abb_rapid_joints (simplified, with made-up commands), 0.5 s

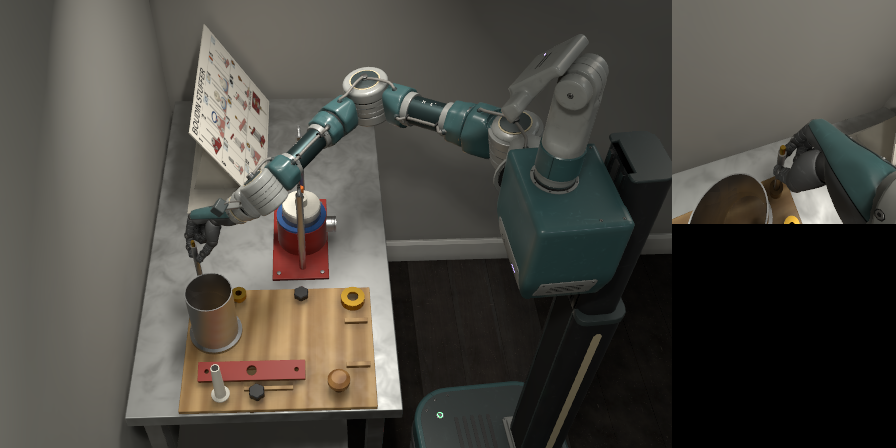R joints 79 45 -88 92 39 -63 115, 695 -168 179, 35 36 -86, 71 -70 -1, 0, tips 15 37 124, 16 58 125, 7 44 71, -10 40 63, -21 40 56. Torso joints 687. Base. Camera 518 886 1428, -7 -66 -75, -99 11 0
MoveAbsJ [78.7,44.9,-88.2,91.9,38.5,-63.3,115.2], v10, fine, tool0;
g_MoveTo 0.0;
Set_thumb [15.0,37.1,124.0];
Set_index [15.8,58.0,125.1];
Set_middle [6.6,43.7,70.7];
Set_ring [-10.2,40.2,62.7];
Set_little [-21.4,39.8,56.3];
Set_torso [687.5];
Set_base [0.0,0.0,0.0];

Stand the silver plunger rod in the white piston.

MoveAbsJ [83.1,45.7,-87.3,93.6,42.8,-66.6,112.8], v80, fine, tool0;
Set_thumb [17.3,55.6,116.8];
Set_index [19.0,39.7,117.5];
Set_middle [6.7,43.9,64.9];
Set_ring [-10.1,41.3,57.3];
Set_little [-21.2,40.6,52.3];
Set_torso [684.5];
